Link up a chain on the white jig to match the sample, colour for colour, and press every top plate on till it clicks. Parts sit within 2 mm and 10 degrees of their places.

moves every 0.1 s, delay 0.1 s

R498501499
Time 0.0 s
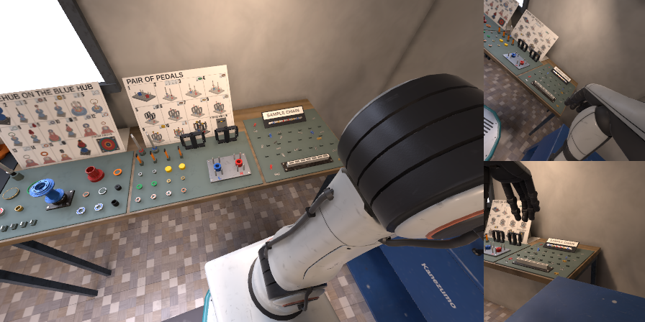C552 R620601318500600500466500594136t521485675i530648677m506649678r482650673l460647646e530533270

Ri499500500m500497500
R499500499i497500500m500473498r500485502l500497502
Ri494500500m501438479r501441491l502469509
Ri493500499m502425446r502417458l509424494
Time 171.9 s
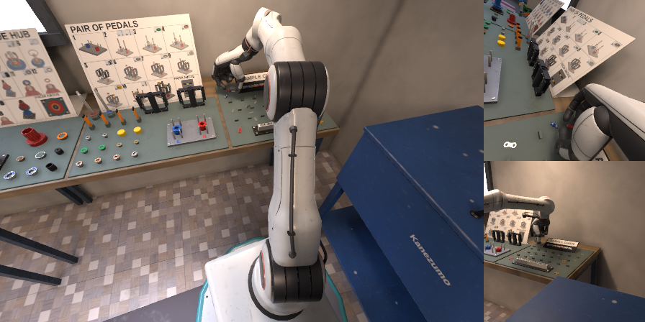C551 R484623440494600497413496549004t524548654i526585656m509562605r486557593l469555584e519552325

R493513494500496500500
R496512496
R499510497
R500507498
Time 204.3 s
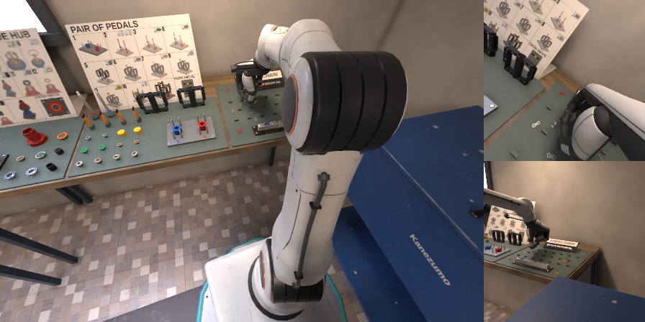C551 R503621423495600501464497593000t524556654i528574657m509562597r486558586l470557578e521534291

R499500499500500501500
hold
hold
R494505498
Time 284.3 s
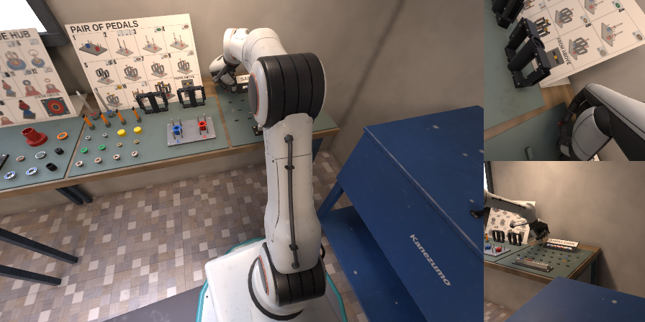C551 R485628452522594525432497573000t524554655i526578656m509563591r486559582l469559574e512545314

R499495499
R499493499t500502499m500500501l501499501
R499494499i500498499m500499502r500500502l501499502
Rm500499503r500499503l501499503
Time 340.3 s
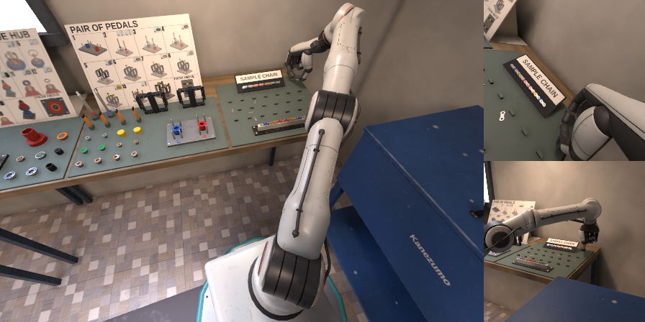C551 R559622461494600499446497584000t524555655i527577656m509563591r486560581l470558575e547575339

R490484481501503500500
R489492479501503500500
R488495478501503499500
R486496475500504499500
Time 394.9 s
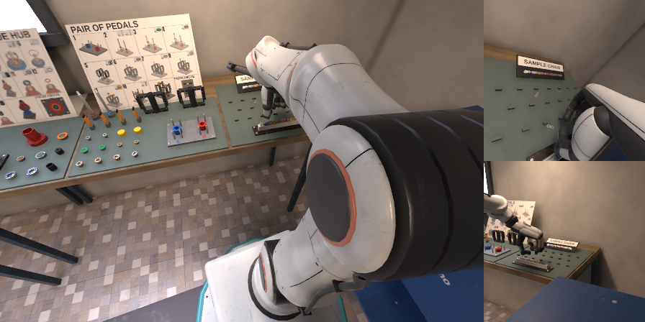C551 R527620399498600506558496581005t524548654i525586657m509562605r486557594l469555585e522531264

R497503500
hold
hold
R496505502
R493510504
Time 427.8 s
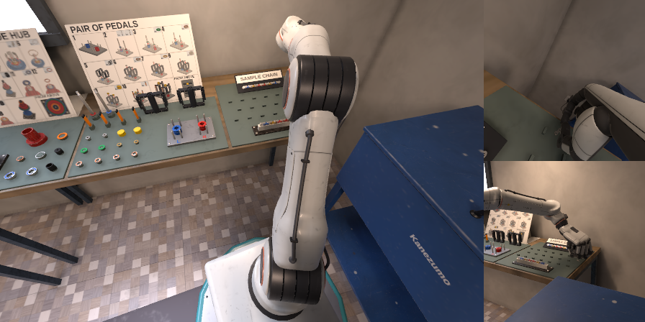C551 R573626438502600505597497523000t523557651i529574655m509565586r486562578l468560571e526547318

Rm500499504r500499502l501499502
R499500498t501502499i500498499m500498507r500498506l501498505
R499499498500496500500t501504499m500498507
R499498498500489500500t500499500i499502500m500499508r500498506l501499504
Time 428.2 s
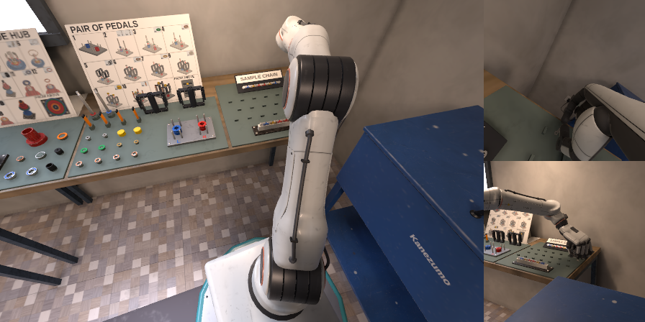C551 R572626438502600505597497526000t524556652i529575655m509563592r486560582l469558575e526546317

R500498498500484500500t500492502i499510502m500498511r500495506l501498508
R500497498501481500500t500491502i498511502m500499511r500498509l500499505
R500497499501481500500i498507501
R500496498501481500500t500498501i498502500r500501505l500500502
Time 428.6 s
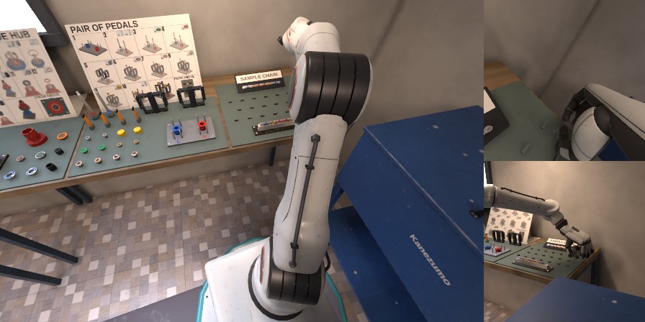C551 R573625437501600505587497550005t524548654i526586657m509561605r486557592l469557581e527543311

R499497498501481500500t500500501
R499497498501481500500t500501500l501500502
R500497499501482501500l501500502
R500497499501482501500i500499500l501499501
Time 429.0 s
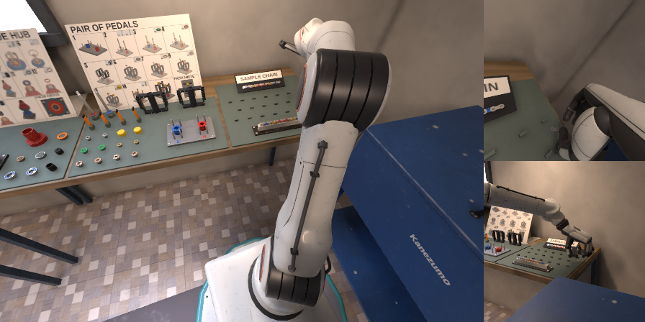C551 R573623438499600505569497572005t524548654i525586657m509561605r486557594l470557583e529540306

R500497498501481501500l500499501
R500497498501481500500t501501500l500499501
R500497498501481500500t500501500
R500498498500482501500
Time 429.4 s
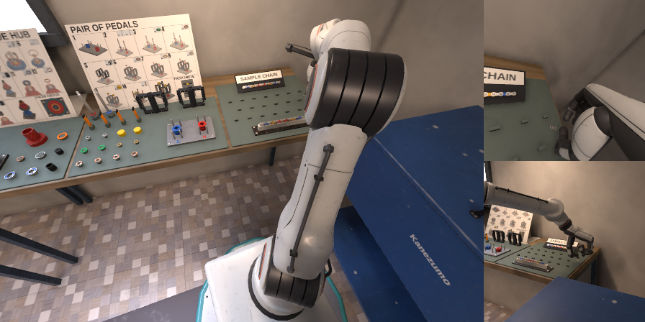C551 R573622437498600505546497589004t524548654i525586657m509561605r486557594l470555585e531539303

R501498498500482501500
R501498498501481501500
R501499498501485501500
hold
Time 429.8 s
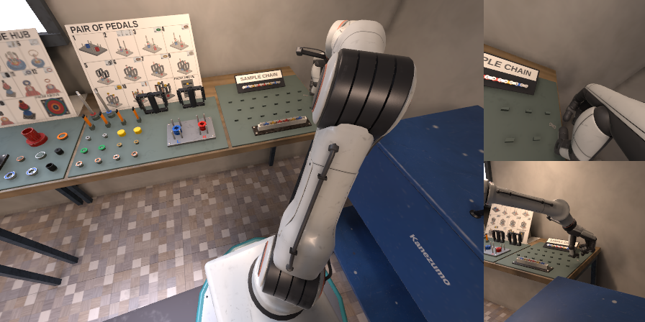C551 R574621437497600504522497598004t524549654i525586657m509561605r486557594l470555585e534540303

hold
R498500499500500501500
hold
hold
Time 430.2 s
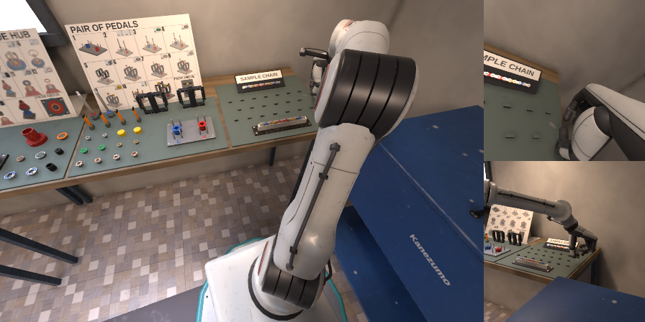C551 R574621437496600504521497598004t524549654i525586657m509561605r486557594l470555585e535540304

R495503500
R490507502
R488511503
R489512503
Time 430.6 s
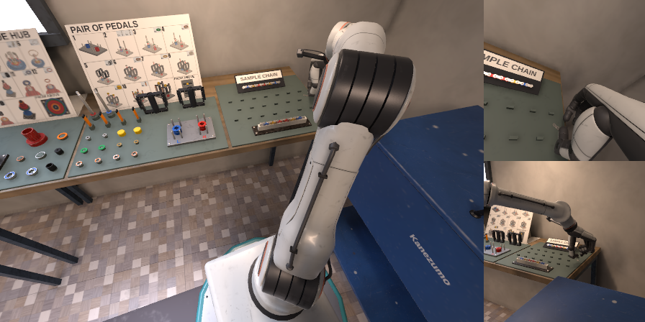C551 R571624438495600504521497598004t524549654i525586657m509561605r486557594l470555585e534540305

R492513502
R495512500
R498509499
R499506499
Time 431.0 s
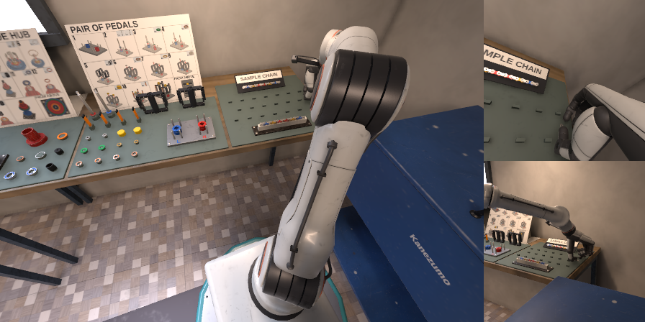C551 R569629439495600504521497598004t524549654i525586657m509561605r486557594l470555585e534541306

hold
hold
Rt501503499i500497499m500500498r500500498l501501498
Rt501506497i501494497m500499495r500500496l501501496
Rt501505498i501495498r500500496
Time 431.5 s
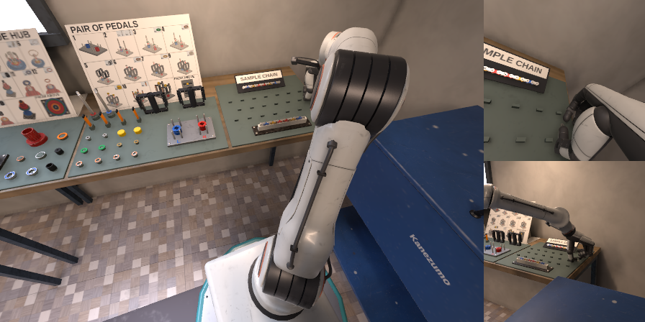C551 R569629439495600504521497598000t525552653i526582655m509561603r486557592l470556583e534541306

Ri500497499m500500495r500500496l501501496
Rt500501501m500500495r500500496l501501497
Rm500500495r499500496l501501497
Ri500499501m500500496r499501496l500501497
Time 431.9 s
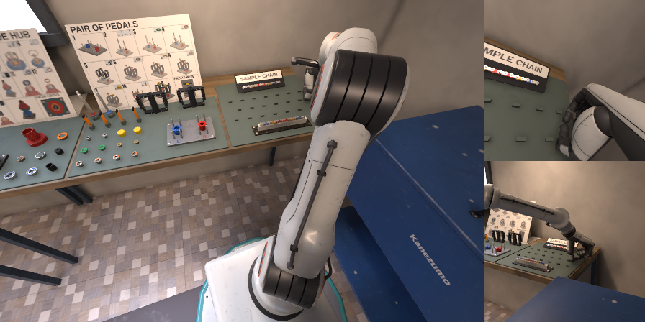C551 R569629439495600504521497598000t525554653i526579654m509561596r486557587l470557578e534541306

R499501499t500501500m500500496r500501496l500500497
Ri500499500m500501496r500501496l500501497
Ri500499500r500501497l500501497
Rt500501500m500502499r499502498
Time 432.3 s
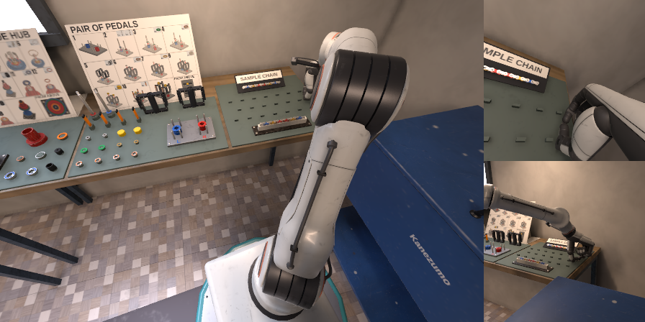C551 R569629439495600504521497598000t525555653i526578655m509562591r486558582l469559574e534541306

hold
Ri500499500r499502499
Rr500501500
Rl500500501
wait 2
R499500499l501500500
R499498499
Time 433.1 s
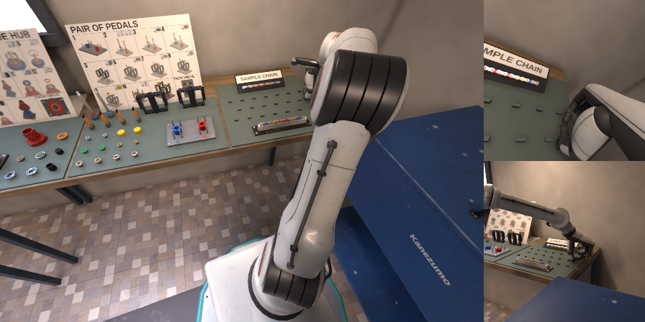C551 R569629439495600504521497598000t525555653i526578655m509563591r486560581l469559574e534541306

R499495499t500502500i500498500
R499492499
R499490499t500501500i500499500m500500501r500500501l501499501
R499489499m500500503r500499502l501499502
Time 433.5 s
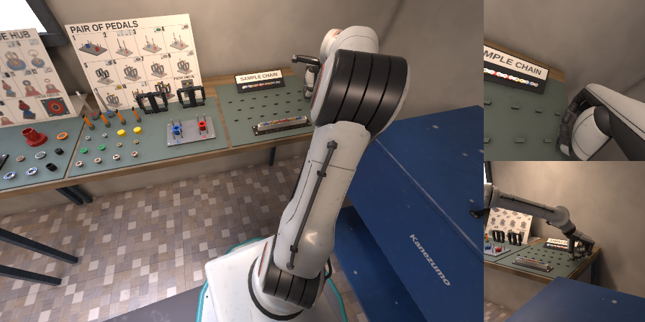C551 R569626439495600504521497598000t525555653i526578656m509563591r486560582l469559574e534541305

R499489498m500499504r500499503l501499503
R499491498t500501500
R499495499m500500502r500500502
hold
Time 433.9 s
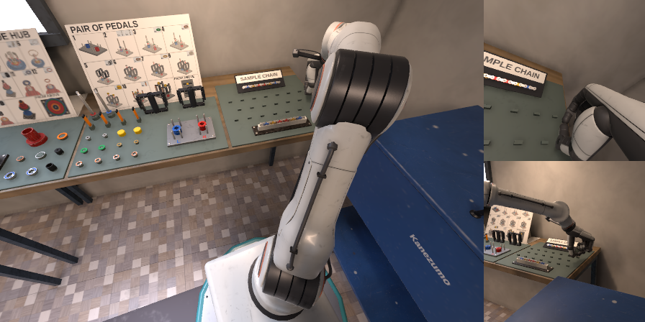C551 R569623439495600504521497598000t525555654i526578656m509562595r486559585l470558577e533540305

Rm500500501
Rl500499501
Rl501499499
Rl501499499
hold
Rl501499499
hold
Rl501499500
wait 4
R499507499
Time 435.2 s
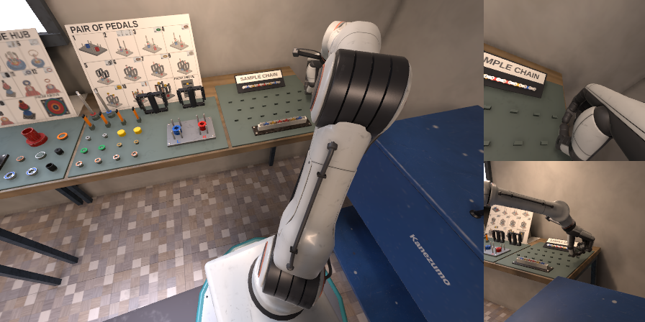C551 R569623439495600504521497598000t525555654i526578656m510562596r486559586l471555576e533540305

R499513499
R499514498
R499510498
R499507499
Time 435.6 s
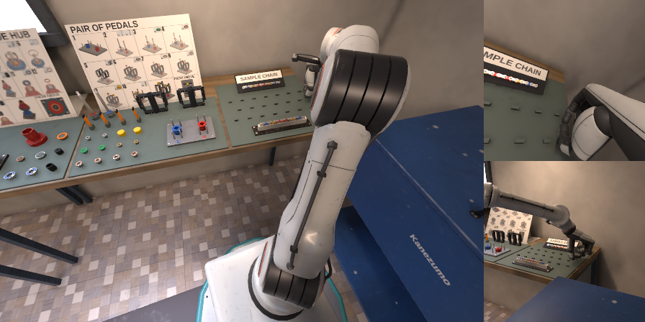C551 R569628439495600504521497598000t525555654i526578656m510562596r486559586l471555576e534541306

R499505499
R499503499
hold
hold
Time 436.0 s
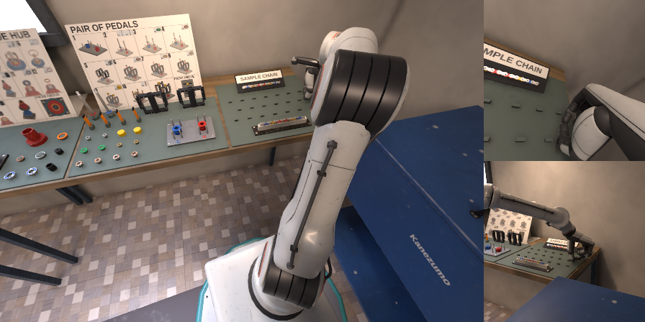C551 R569629439495600504521497598000t525555654i526578656m510562596r486559586l471555576e534541306

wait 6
Rt501500500i500499500
Rt500499500i500501500
Rt500498500i500502500
R499500498t500497500i500503500
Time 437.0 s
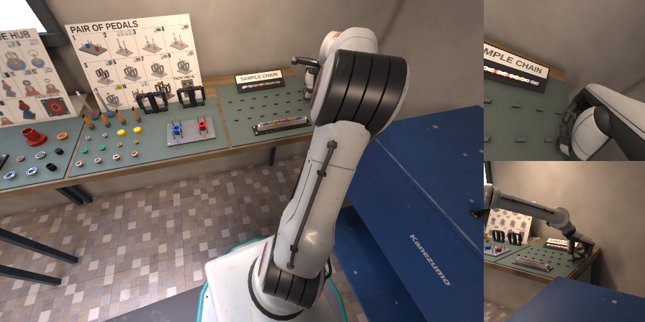C551 R569629439495600504521497598000t525554654i526579656m510562596r486559586l471555576e534541306

Rt499495500i499504500m500500503r500500503l500500504
Rm499500507r500498504
R499500499t499497501i499503501m499500507r500498505
Rt500499501m500499504r500499504l500500503
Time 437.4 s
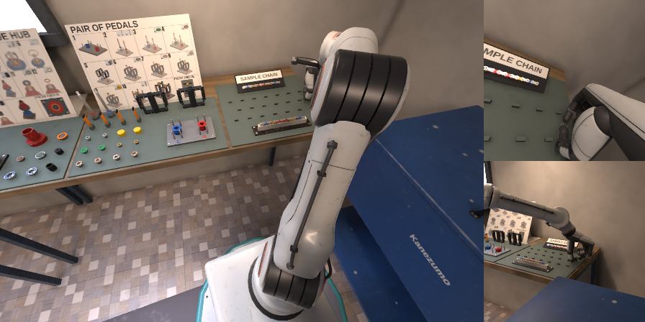C551 R569629439495600504521497598002t524550654i525584656m509562602r486557590l470555580e534541306

Rm500500503
R499497499r500500502l500500502
R500492499l500500502
R502487497
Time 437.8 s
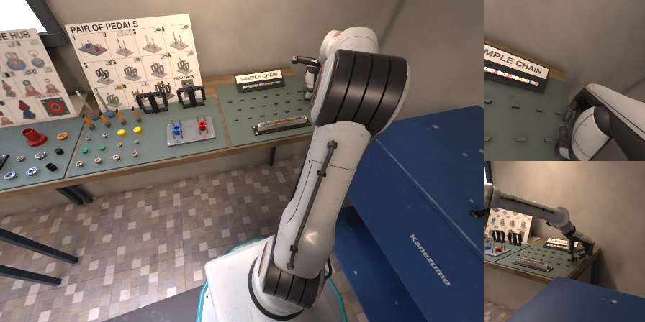C551 R569627439495600504521497598002t524549655i525585657m509561604r486557593l470555583e534541305

R505485495
R506487495
R506490495
R504495496
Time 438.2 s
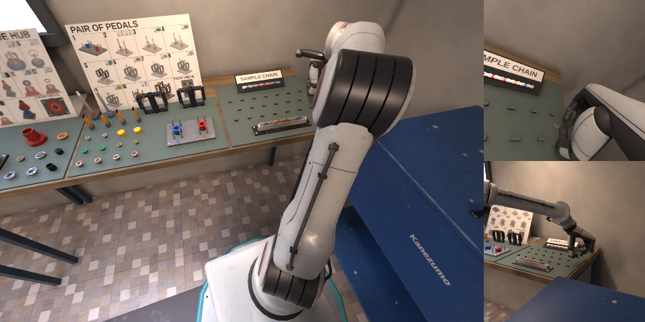C551 R572622437495600504521497598002t524549655i525585657m509561605r486557593l469555584e534540304

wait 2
R499500499
hold
R497502500
R494505502
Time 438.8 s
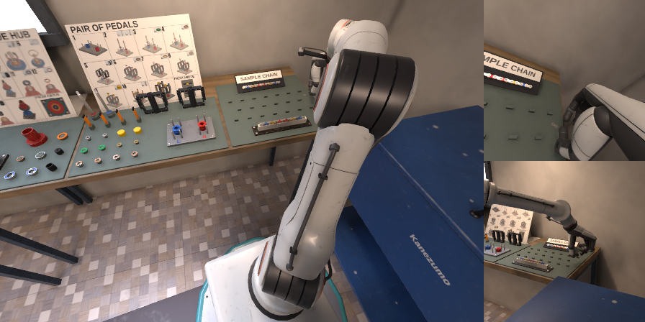C551 R572621437495600504521497598002t524549655i525585657m509561605r486557593l469555584e534540304

R492509503
R492512504
R494513503
R496512501
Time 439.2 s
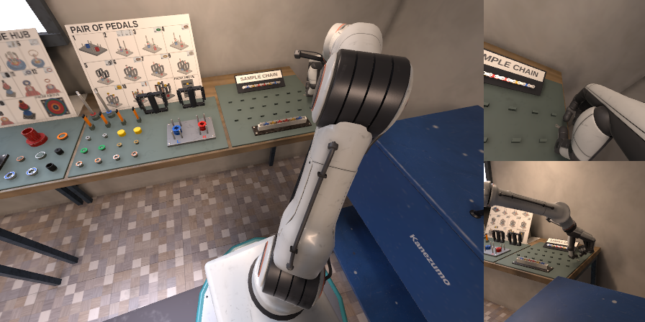C551 R570625439495600504521497598002t524549655i525585657m509561605r486557593l469555584e534541306

R498510499
R498508499
R499504499
hold
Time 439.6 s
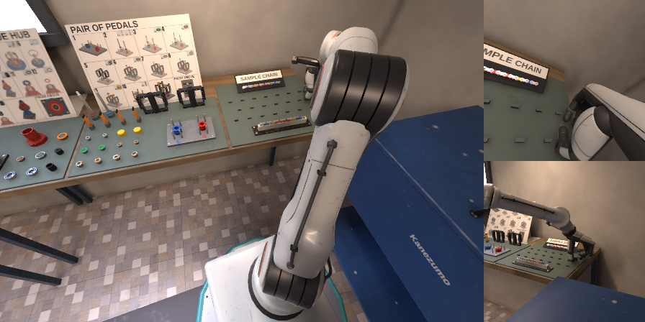C551 R569629439495600504521497598002t524549655i525584657m509561605r486557593l469555584e534541306

hold
Rt500505500i501495500
hold
Ri501495500
Rt500503500i500495500
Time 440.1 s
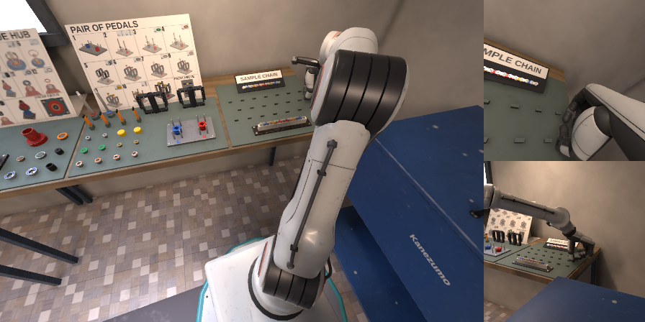C551 R569629439495600504521497598000t525554654i526580656m509561605r486557593l469555584e534541306

Rt500503500i500495500
Rt500503500i500495500
Rt500500499i500499500
Rt500502498i500498498m500500498r499500498l501501498
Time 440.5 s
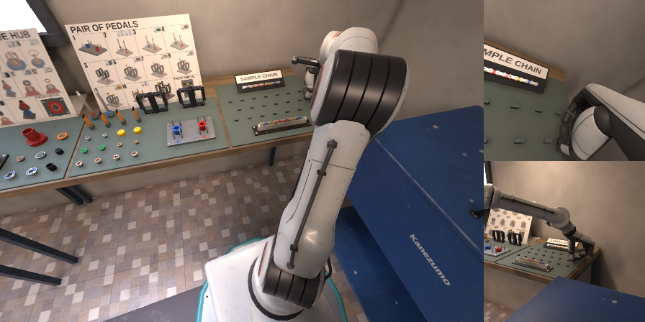C551 R569629439495600504521497598000t524555655i526577657m509561605r486557593l469555584e534541306

Ri501497498m500500495r500500496l501501496
Rt501504499r500500496
Rm500500495r500500496l501501496
Rm500500496r500500496l501501497
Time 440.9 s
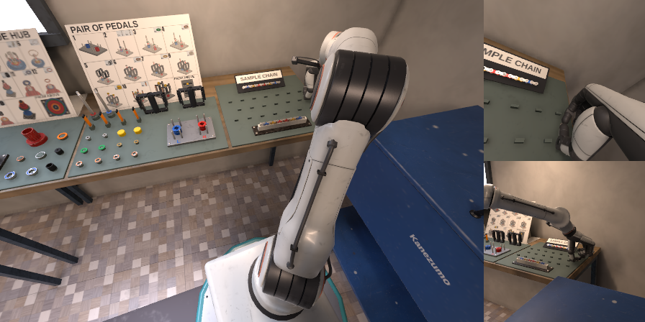C551 R569629439495600504521497598000t525555654i527577656m509562599r486557589l470556580e534541306

Rm500500496r500501496l500501497
Rt500503498m500500496r500501496l500501497
hold
Rm500501497r499501497l500501498
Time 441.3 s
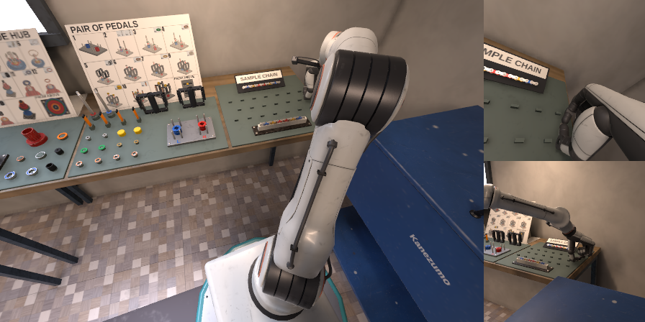C551 R569629439495600504521497598000t525555654i527577656m509562594r486558584l470558576e534541306

R498500499
R498497499m500501498r499502498
R499494499
R499491499
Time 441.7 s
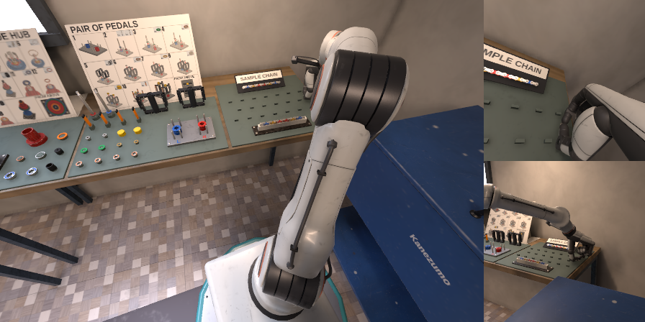C551 R569628439495600504521497598000t525555654i527577657m509563592r485559582l469558574e534541306

R499489498
R499489498
R500490499
R499493499
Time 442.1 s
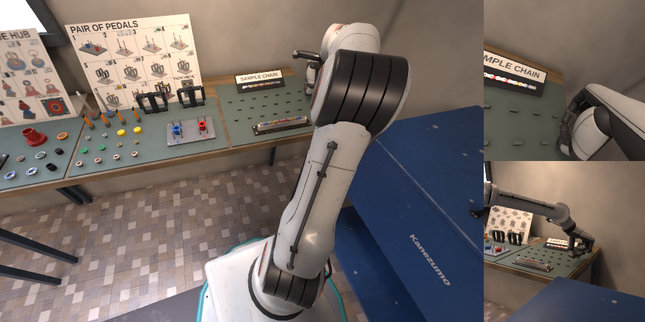C551 R569623439495600504521497598000t525555654i527577657m509563591r485560582l469558574e534540305

hold
hold
hold
Ri500496498l501499500
hold
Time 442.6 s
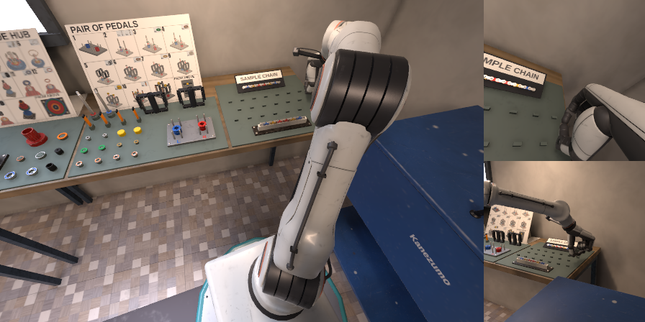C551 R569622439495600504521497598000t525555654i526577657m509563591r485560582l469558574e534540305

hold
Rl501500501
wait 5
R498492494500498500500
R496485487500495500500
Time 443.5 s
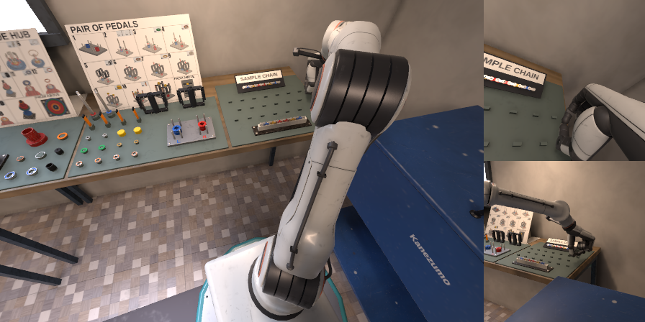C551 R569622439495600504520497598000t524555654i526577656m509563591r485560582l469558575e533540304

R493484476501493500500
R490490466500491500500
R487494458500489500500
R486498453499487500500
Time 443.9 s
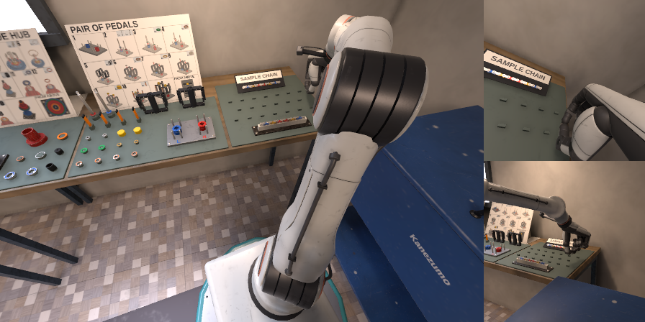C551 R566616428496600505509496600000t524555654i526577656m509563591r485560582l469558575e530535292

R486500451499487500500
R486501451499487501500
R487501456498488501500
R489501463498490501500
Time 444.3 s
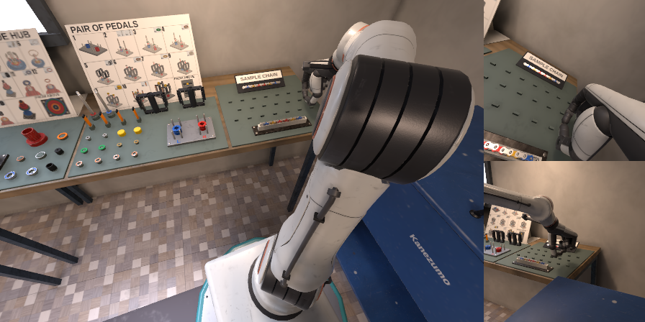C551 R560616407495600505490495599000t524555654i526577656m509563591r485560582l469558575e525532277

R491501472498492501500
R493501479498495501500
R496501489
R498501496
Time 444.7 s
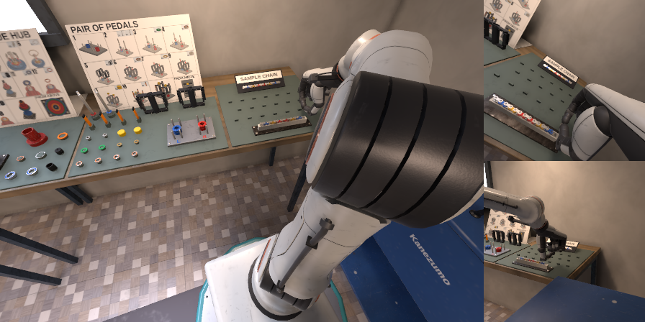C551 R557616397494600503480496598000t524555654i526577656m509563591r485560582l469558575e523531271

hold
hold
hold
hold
